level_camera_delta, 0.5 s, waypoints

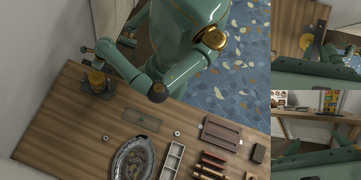R 6 1315 780, -20 13 -97, -95 -26 16, 110. L -122 1081 581, -22 97 9, 37 0 93, 25. Base. Camera 2083, 5 92 39, 100 -6 0

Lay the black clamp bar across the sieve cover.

R500500499499500500500 L497504493500500500490 B500500500
